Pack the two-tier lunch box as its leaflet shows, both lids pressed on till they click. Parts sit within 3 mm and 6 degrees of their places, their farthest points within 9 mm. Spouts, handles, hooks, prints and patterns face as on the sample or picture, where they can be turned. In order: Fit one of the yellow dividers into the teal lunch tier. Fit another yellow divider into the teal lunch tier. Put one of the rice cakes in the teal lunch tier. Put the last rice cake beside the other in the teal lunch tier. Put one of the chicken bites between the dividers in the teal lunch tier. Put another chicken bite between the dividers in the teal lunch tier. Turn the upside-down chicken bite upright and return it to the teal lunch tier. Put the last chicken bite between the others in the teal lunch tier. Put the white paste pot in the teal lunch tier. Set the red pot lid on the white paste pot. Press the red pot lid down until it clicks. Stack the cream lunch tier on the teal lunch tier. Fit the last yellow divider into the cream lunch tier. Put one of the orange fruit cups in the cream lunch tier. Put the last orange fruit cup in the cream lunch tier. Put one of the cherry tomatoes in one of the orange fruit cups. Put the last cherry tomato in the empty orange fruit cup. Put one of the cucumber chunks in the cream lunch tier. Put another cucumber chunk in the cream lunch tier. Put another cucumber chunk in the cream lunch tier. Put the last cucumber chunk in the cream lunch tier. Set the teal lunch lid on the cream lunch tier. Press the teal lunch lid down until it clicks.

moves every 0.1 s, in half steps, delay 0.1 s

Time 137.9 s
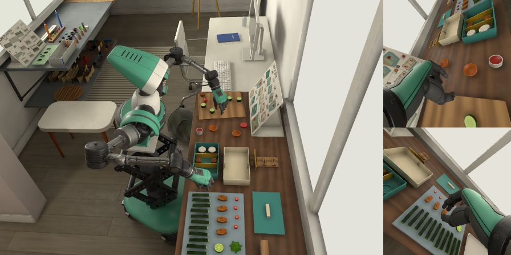C544 R498793457499600501600500509013t515533625i524561625m506561625r490540566l479539559e390739461 L524818616501600500454501589028t515482624i514424625m506456574r490460566l479461560e459769699

L460498608502532501500
L459498606502532501500
L457498605502534501500
L456496607501534503500
L456496607501534503500
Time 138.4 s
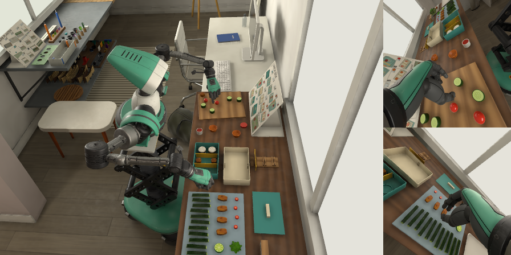C544 R498793457499600501600500509013t515533625i524561625m506561625r490540566l479539559e390739461 L512817647501600500484500599028t515482624i514424625m506456574r490460566l479461560e435764705

L458498608502534501500e457496501
L457498605503534502500e467502500
L457500605502532504500
L461506599501530503500
L471526572502524504500
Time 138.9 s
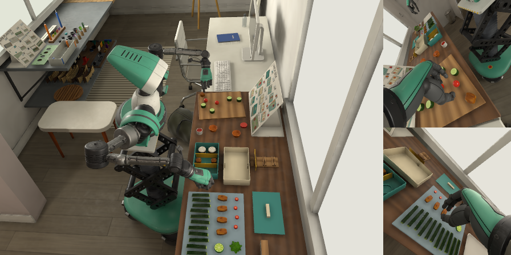C544 R498793457499600501600500509013t515533625i524561625m506561625r490540566l479539559e390739461 L502816671501600500509500600028t515482624i514424625m506456574r490460566l479461560e426764705

L484540540503514502500
L493532515
L497514505
hold
hold
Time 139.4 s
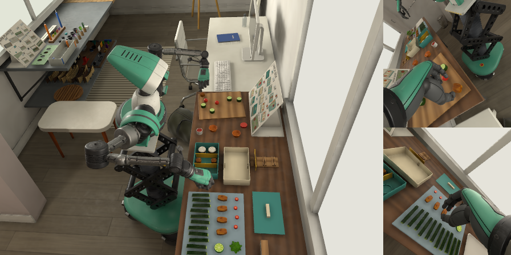C544 R498793457499600501600500509013t515533625i524561625m506561625r490540566l479539559e390739461 L499822679501600501517499598028t515482624i514424625m506456574r490460566l479461560e425763705

L500516500500500500500
L502534501498500499500
L502542501
L500540500
L500532500
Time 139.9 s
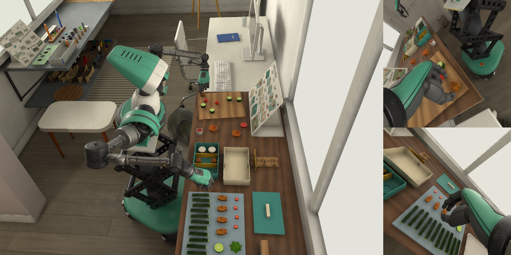C544 R498793457499600501600500509013t515533625i524561625m506561625r490540566l479539559e390739461 L499829679501600500517500598028t515482624i514424625m506456574r490460566l479461560e426764705

L500524500
L500514500
hold
hold
Lt500497500i500502500
Lt500495500i500504500
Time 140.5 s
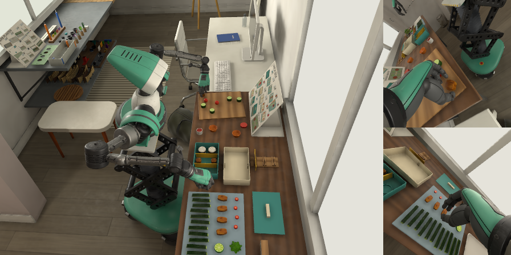C544 R498793457499600501600500509013t515533625i524561625m506561625r490540566l479539559e390739461 L499833679501600500517500598027t515482624i514424625m506456574r490460566l479461560e427764705

hold
Lt500496500i500504500
Lt500497500i500504500
Lt500497500
Lt500497500i500504500
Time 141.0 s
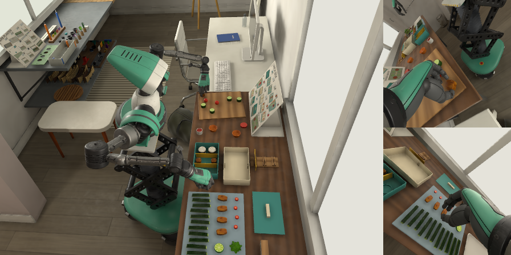C544 R498793457499600501600500509013t515533625i524561625m506561625r490540566l479539559e390739461 L499833679501600500517500598018t515476624i515430625m506456574r490460566l479461560e427764705

Lt500496500
Li500504500
Li501502500m500500499l500500499
Li501503499m500500497r500500498l500500498
Lt500495499i501505499r500500497l500500497
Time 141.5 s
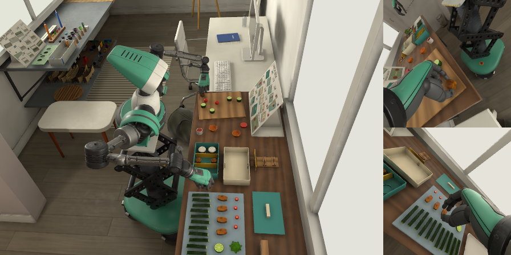C544 R498793457499600501600500509013t515533625i524561625m506561625r490540566l479539559e390739461 L499833679501600500517500598016t515474625i515431625m506456573r490460565l478461559e427764705

Lm500500497r500500497
Lm500500497r500500497l501499498
Lr500499498
L500496500l500500499
L500480500
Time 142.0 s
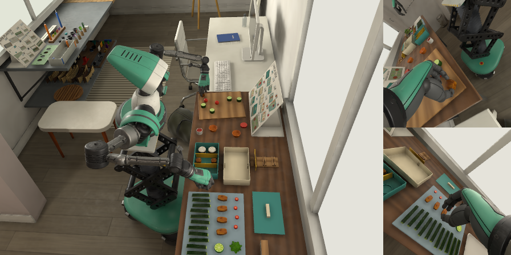C544 R498793457499600501600500509013t515533625i524561625m506561625r490540566l479539559e390739461 L499833679501600500517500598015t515474624i515431625m506456569r490459561l479460556e427764705

L500460500
L500442500
L498436499
L500442500
L500456500
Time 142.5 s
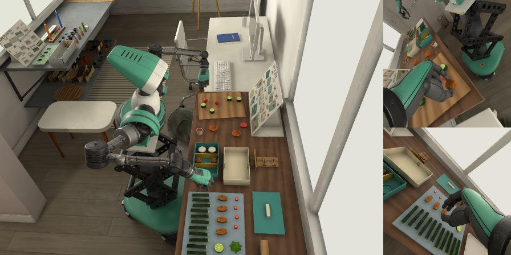C544 R498793457499600501600500509013t515533625i524561625m506561625r490540566l479539559e390739461 L499820679501600500517500598015t515474624i515431625m506456569r490459561l478460555e424763705

L500476500
hold
hold
hold
B500497500
Lt501496499m500500499r500500499 B500488500
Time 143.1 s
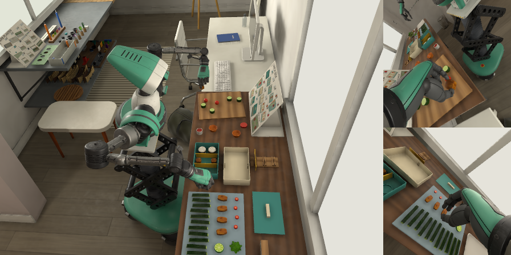C544 R498793457499600501600500509013t515533625i524561625m506561625r490540566l479539559e390739461 L499817679501600500517500598015t515474624i515431625m506456569r490459561l478460555e424763705

B499475500
B498463499
B498454499
L498494492 B498450499
B498451500
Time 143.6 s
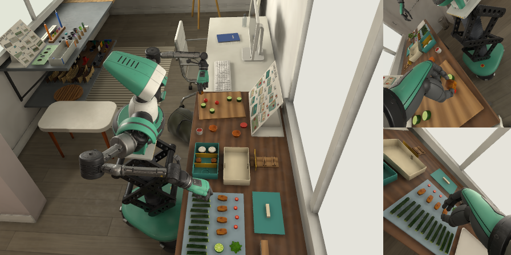C544 R495793440499600501600500508013t515533625i524561625m506561625r490540566l479539559e388739448 L497817663501600500518500598015t516474624i515431625m507456568r490459560l478460555e423763691

B498457499
B498466499
B499478499
B500490500
hold
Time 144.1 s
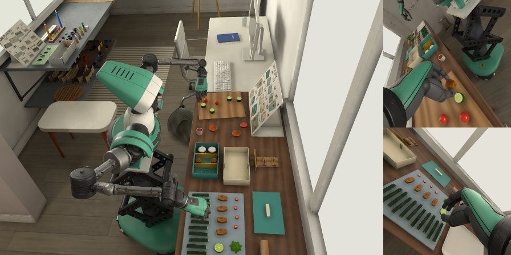C544 R492793421500600502600500508013t515533625i524561625m506561625r490540566l479539559e385739427 L495816643501600500518499598015t516474624i515431625m507456568r490459560l478460555e420763671

hold
hold
hold
hold
hold
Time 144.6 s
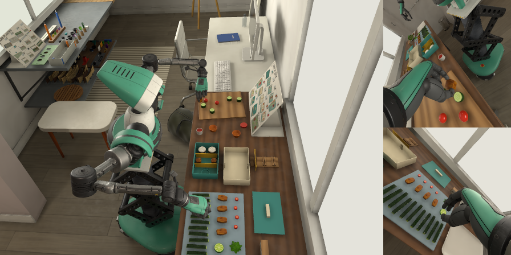C544 R493793422499600501600500508013t515533625i524561625m506561625r490540566l479539559e385739427 L495817644501600500518500598015t516474624i515431625m507456568r490459560l478460555e420763671

hold
hold
hold
hold
L501476484500504500500
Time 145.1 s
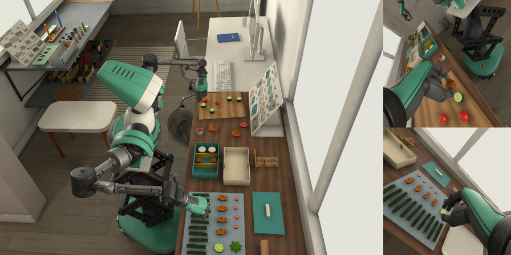C544 R493793422499600501600500508013t515533625i524561625m506561625r490540566l479539559e385739427 L495817645501600500518500598015t516474624i515431625m507456568r490459560l478460555e420763670

L502458463500508500500
L503468431500514500500
L504490403500518500500
L506502386500522500500
L507504384500524500500
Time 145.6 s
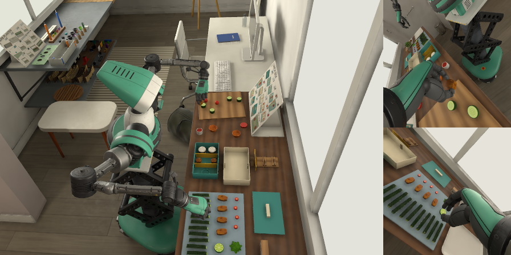C544 R493793422499600501600500508013t515533625i524561625m506561625r490540566l479539559e385739427 L496811628501600500528500596015t516474624i515431625m507456568r490459560l478460555e425763671

L506506386500524500500
L505506387500522500500
L506506386499522502500
L506506386499524502500
L506504386498524499500e598514465
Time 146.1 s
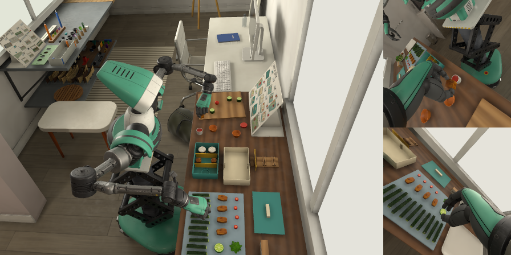C544 R493793422499600501600500508013t515533625i524561625m506561625r490540566l479539559e385739427 L498813598500600501548499588015t516474624i515431625m507456568r490459560l478460555e444767669

L506504386498522499500
L505504387498522499500
L506506386500522500500
L506506386500522500500
L506504386498524499500e589508415
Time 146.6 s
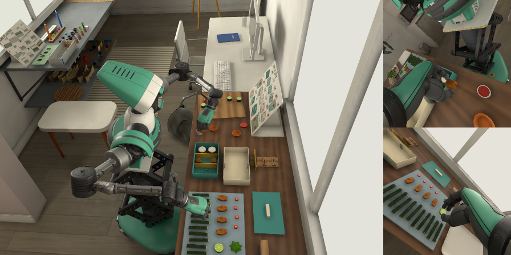C544 R493793422499600501600500508013t515533625i524561625m506561625r490540566l479539559e385739427 L500815565500600501567500574015t516474624i515431625m507456568r490459560l478460555e476772651

L508504387498524499500
L508506387498522499500
L505508387498522499500
L504512396498522499500e549504396
L504528427499516497500
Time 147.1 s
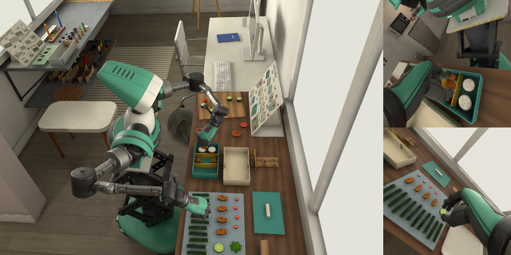C544 R493793422499600501600500508013t515533625i524561625m506561625r490540566l479539559e385739427 L501817536500600500581500559015t516474624i515431625m507456568r490459560l478460555e494774625

L504540460
L501532487498502499500
hold
L501500503
hold
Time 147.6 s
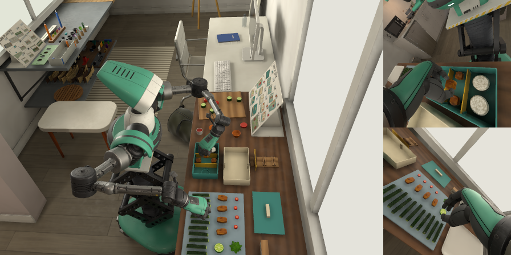C544 R493793422499600501600500508013t515533625i524561625m506561625r490540566l479539559e385739427 L502822531501600500583499556015t516474624i515431625m507456568r490459560l478460555e496776619

L500504500
L501520498
L502538497500498500500
L502548497
L501546498
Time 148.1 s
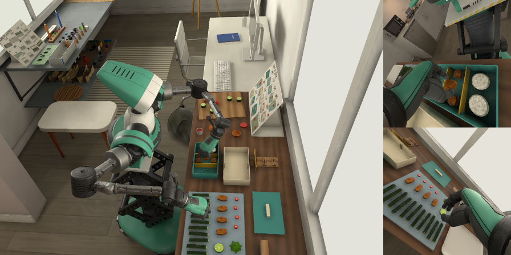C544 R493793422499600501600500508013t515533625i524561625m506561625r490540566l479539559e385739427 L502828530501600500583499556015t516474624i515431625m507456568r490459560l478460555e495778619

L500530500
hold
hold
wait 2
L500502500
L500504500
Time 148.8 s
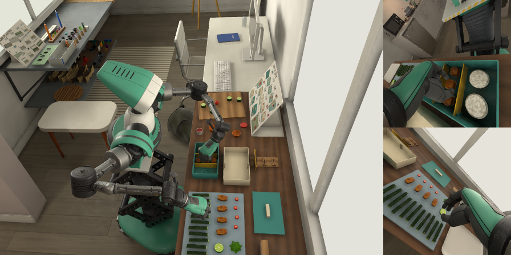C544 R493793422499600501600500508013t515533625i524561625m506561625r490540566l479539559e385739427 L502833530501600500583499556015t516474624i515431625m507456568r490459560l478460555e495782619

L499508502
L499506502
L500504500
hold
hold
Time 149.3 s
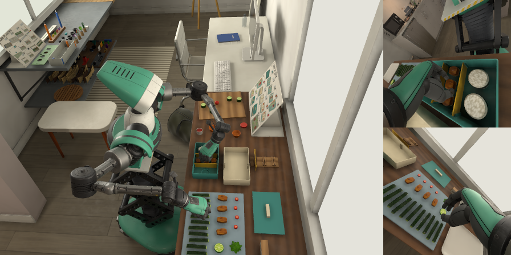C544 R493793422499600501600500508013t515533625i524561625m506561625r490540566l479539559e385739427 L502834530501600500583499556015t516474624i515431625m507456568r490459560l478460555e495782619

hold
Lt500498500i500502500
Lt500499500i500501500
Lt500501500i500499500
Lt500502500i500498500
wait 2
Lt500502500m500500502r500500501l500500501
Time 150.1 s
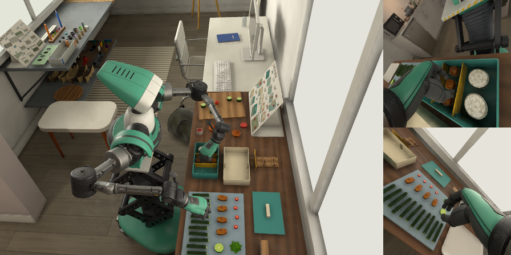C544 R493793422499600501600500508013t515533625i524561625m506561625r490540566l479539559e385739427 L502834530501600500583499556019t515476624i515429625m507456568r490459560l478460555e495782619

Lm500500504r500501503l500500502
Lm500500505r500501504
Lm500501503r500501503l501500502
Lm500500502r500500502
Lr500500502l501500501
Lm500499501l500500501
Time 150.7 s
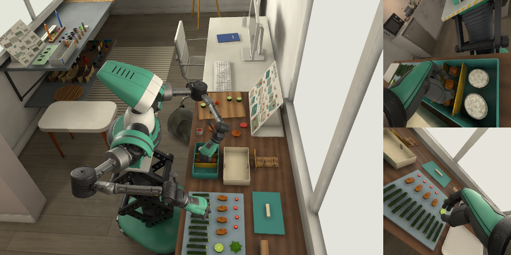C544 R493793422499600501600500508013t515533625i524561625m506561625r490540566l479539559e385739427 L502834530501600500583499556020t515478624i515429625m507457573r490460565l479460558e495782619

L498484503e502486504
L497454508l500501501e502472511
L496434528500496500500t500506500i500494500
L490434560500490500500t500508500i500492500
L487450589499484502500
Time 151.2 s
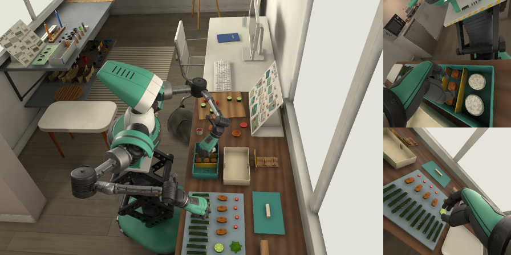C544 R493793422499600501600500508013t515533625i524561625m506561625r490540566l479539559e385739427 L501825534501600500581499558025t515480624i515426625m507456574r490460566l479461559e495778622

L485472606499482502500t500503500
L483488612499480502500e431488605
L482494614499480502500e420486601
L483494612501480503500e412482594
L485494614501480503500
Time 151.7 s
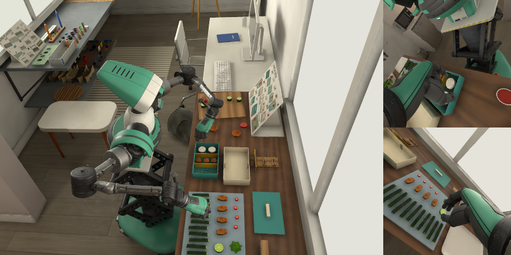C544 R493793422499600501600500508013t515533625i524561625m506561625r490540566l479539559e385739427 L497819562501600498570501571032t515485624i515421625m507456574r490460566l479461560e479774648

L485494614500480500500
L485496614500480500500
L486510593500484500500
L491530558501490503500
L496536526
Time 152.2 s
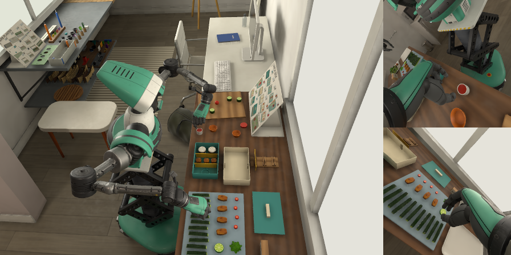C544 R492793422500600501600500508013t515533625i524561625m506561625r490540566l479539559e385739427 L493821589501600498557501582032t515485624i515421625m507456574r490460566l479461560e451770666

L502522508
L502506501
hold
hold
hold
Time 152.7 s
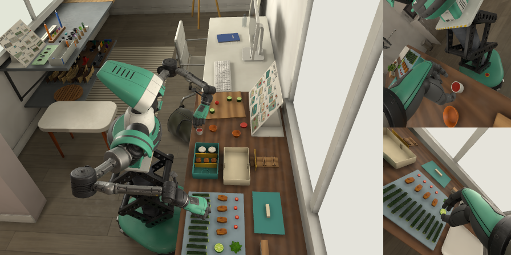C544 R493793422499600501600500508013t515533625i524561625m506561625r490540566l479539559e385739427 L493824590500600498557501582032t515485624i515421625m507456574r490460566l479461560e451770667

L500518500499500497500
L501536498
L500544500501500498500
L500542500
L500534500
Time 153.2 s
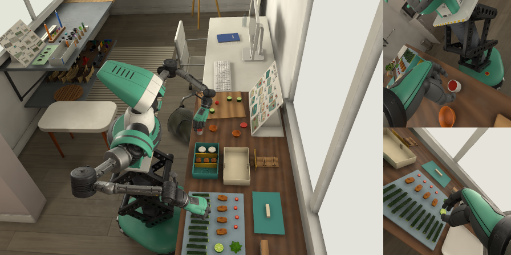C544 R493793422499600501600500508013t515533625i524561625m506561625r490540566l479539559e385739427 L493832590502600499557500582032t515485624i515421625m507456574r490460566l479461560e451772666

L500526500
hold
L500504500
hold
Lt500494500i500505500
hold
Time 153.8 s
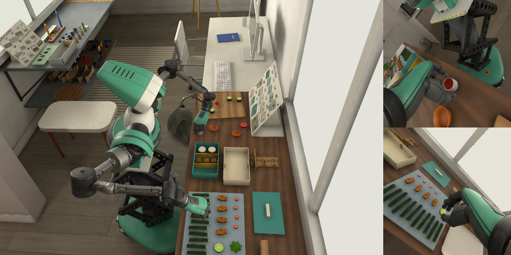C544 R493793422499600501600500508013t515533625i524561625m506561625r490540566l479539559e385739427 L493835590502600499557500582030t515484624i515422625m507456574r490460566l479461560e451772666

Lt500494500i500505500
Lt500496500i500505500
Lt500496500i500505500
Lt500496500i500505500
Lt500499500i500501500
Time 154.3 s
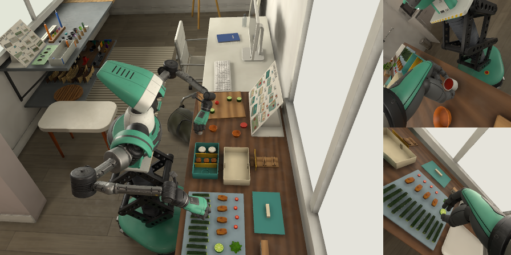C544 R493793422499600501600500508013t515533625i524561625m506561625r490540566l479539559e385739427 L493835590502600499557500582020t515477625i515429626m507456574r490460566l479461560e451772666

Lt500496499i500504499r500500499
Lt500492498i501509498m500500497r500500497l501499498
hold
Lt500491498i501509498m500500497r500500497l501500497
Lm500500497r500500497l500500497
Lm500500497r500500497
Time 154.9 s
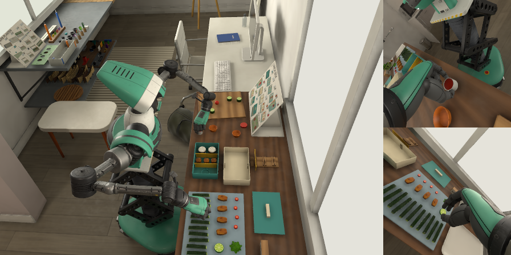C544 R493793422499600501600500508013t515533625i524561625m506561625r490540566l479539559e385739427 L493835590502600499557500582018t515476624i515430625m507456571r490460563l479461557e451772666

Lm500500497r500500497l500500498
Lm500500497r500500497l501499498
L498484499
L499456497m500500497r500499498l500499498
L502432482500502500500
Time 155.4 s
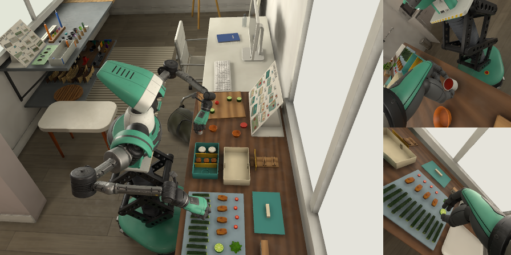C544 R493793422499600501600500508013t515533625i524561625m506561625r490540566l479539559e385739427 L493833590502600498557500582018t515476624i515430625m507456566r491460559l479460553e451772666

L503422457500506500500
L505434428500508500500m500499498r499499499l500499499e562496473
L508458405500510500500
L510480395502512501500
L510490390500514500500r500499499l500500499
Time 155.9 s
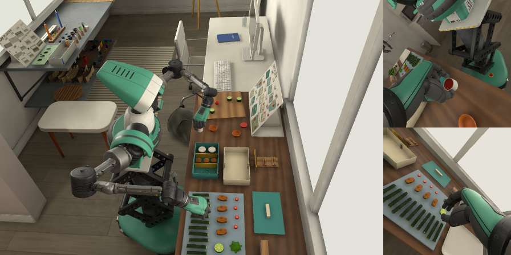C544 R493793422499600501600500508013t515533625i524561625m506561625r490540566l479539559e385739427 L494818576502600498561500579019t515476624i515430625m507455563r490459557l478459552e462771661

L508494389500514500500e589512423
L508496389498512499500e581504416
L508496389498512499500e574500412
L510496390498512499500
L510496390500512500500
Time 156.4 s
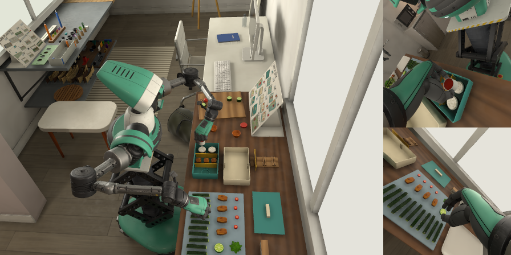C544 R493793422499600501600501508013t515533625i524561625m506561625r490540566l479539559e385739427 L497817548501600499570500571019t515476624i515430625m507455563r490458556l478458551e485773640

L510494390498512499500
L510496390498512499500e540496392
L509498392498512499500e530494389
L508512413498510499500e517502409
L505534447498508499500e506514445
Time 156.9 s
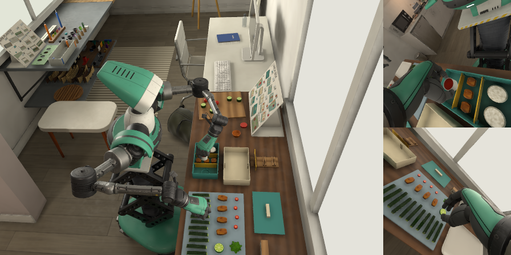C544 R493793422499600501600500508013t515533625i524561625m506561625r490540566l479539559e385739427 L499816516501600499579500562019t515476624i515430625m507455563r490458556l478458551e499774607

L503538476
L502520494
hold
hold
hold
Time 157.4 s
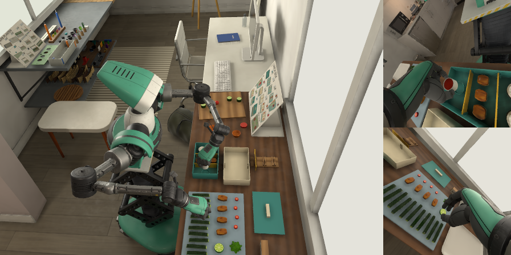C544 R493793422499600501600500508013t515533625i524561625m506561625r490540566l479539559e385739427 L500821512501600499580500560019t515476624i515430625m507455563r490458556l478458551e499776604

L502520501
L503540499
L500550500
L500544500
L500526500
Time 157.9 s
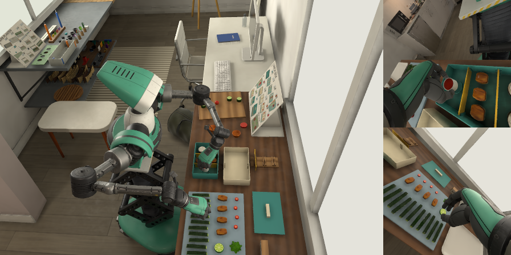C544 R493793422499600501600500508013t515533625i524561625m506561625r490540566l479539559e385739427 L500828511501600499580500560019t515476624i515430625m507455563r490458556l478458551e498779604

L500508500
hold
hold
L499502502t502492498r500499500
L498504503
L498508503
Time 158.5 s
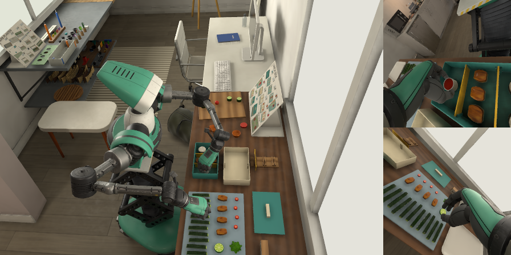C544 R493793422499600501600500508013t515533625i524561625m506561625r490540566l479539559e385739427 L500832512501600499580500560019t516476624i515430625m507455563r490457556l478459551e498781604

L499510502
L498510499
L500508500
L499508502
hold
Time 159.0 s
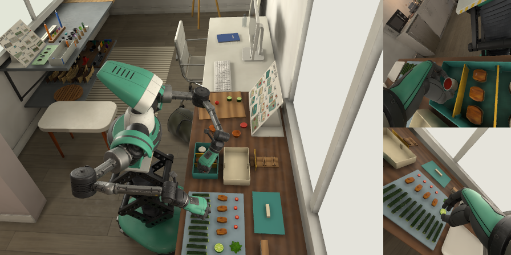C544 R493793422499600501600500508013t515533625i524561625m506561625r490540566l479539559e385739427 L500834511501600498580500560019t516476624i515430625m507455563r490457556l478459551e498782604

Lt500493499
hold
Lt500494500i501507499
Lt500498500i500502500
Lt501500500i500499500
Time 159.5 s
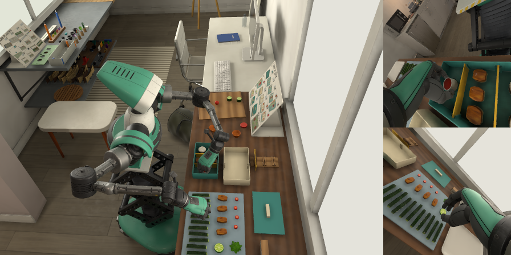C544 R493793422499600501600500508013t515533625i524561625m506561625r490540566l479539559e385739427 L500834511501600498580500560019t515476624i515430625m507455563r490457556l478459551e498782604

Lt501501500i500499500
Lt501502500i500498500
hold
hold
hold
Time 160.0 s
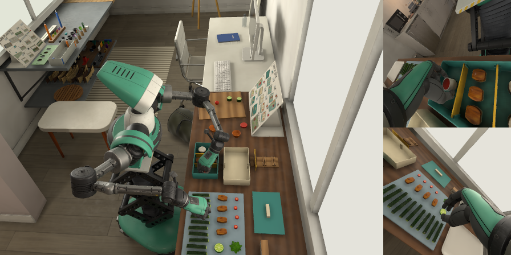C544 R493793422499600501600500508013t515533625i524561625m506561625r490540566l479539559e385739427 L500834512501600499580500560022t515478624i515427625m507455563r490457556l478459551e498782604

Lt500501500i500499500m500501503r500501502l500501502
Lt500502500m500501506r500503504l500501503
Lr500502506l501503504
Lm500500506r500501504l501501505
Lt500501500m500500506
Lr500500502l500500503
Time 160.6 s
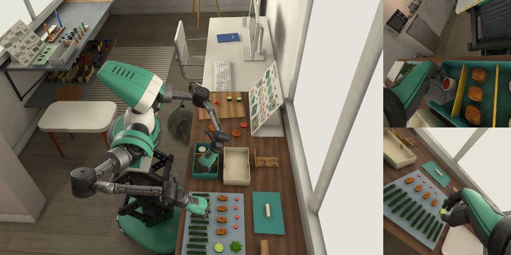C544 R493793422499600501600500508013t515533625i524561625m506561625r490540566l479539559e385739427 L500834512501600499580500560024t515480624i515426625m507456569r490460562l479461555e498782604

Lr500500502
Lt500498500i501503500r500500504l500500502
Lt500496500i501506500
Lt500496500i500506500
Lt500496501i499500500
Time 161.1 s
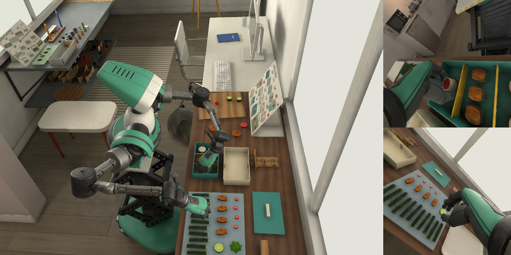C544 R493793422499600501600500508013t515533625i524561625m506561625r490540566l479539559e385739427 L500834512501600499580500560021t515478624i515429626m507456574r490460566l478461559e498782604

Lt500501500i500502499
Lt500497499i501507498r500500499
Lt500493498i501511498m500500497r500500497l501500497
hold
Lt500493499m500500497r500500497
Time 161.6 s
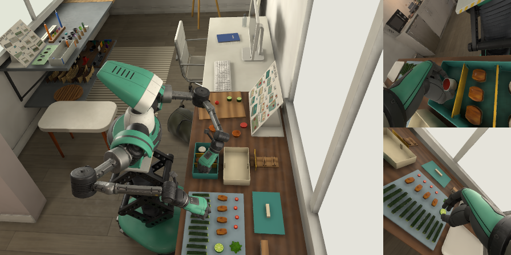C544 R493793422499600501600500508013t515533625i524561625m506561625r490540566l479539559e385739427 L500834512501600499580500560019t515477624i515430625m507456572r490460564l479461558e498782604

Lm500500497r500500497l501500498
Lm500500497r500500497l501500498
Lm500500497r500500497l500500498
Lm500500497r500500497l500500498
hold
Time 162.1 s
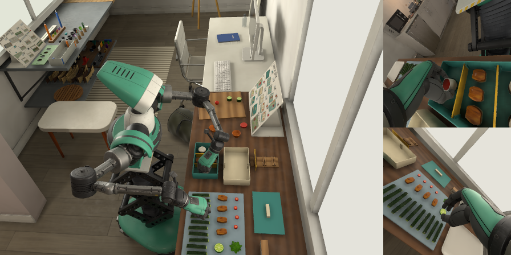C544 R493793422499600501600500508013t515533625i524561625m506561625r490540566l479539559e385739427 L500834512501600499580500560019t515477624i515431625m507456568r490460561l479461555e498782604

L502496501m500500497r500499497l500499498
L500494500498500499500
L499494502490500494500e498496522
L496498502480500487500m500499498r499499499l500499499
L497498505474500486500
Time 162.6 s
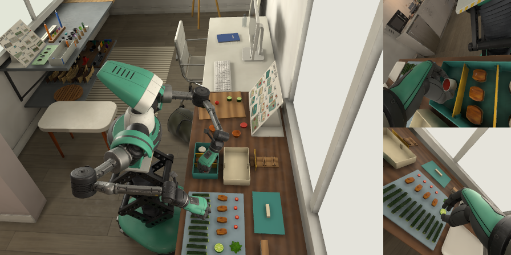C544 R493793422499600501600500508013t515533625i524561625m506561625r490540566l479539559e385739427 L500833512504600494580500560019t515477624i515431625m507456564r490459557l479460552e497782608

L494498506475500487500
L497498505484500492500t501492498r500498499l500499499
L499498502
hold
hold
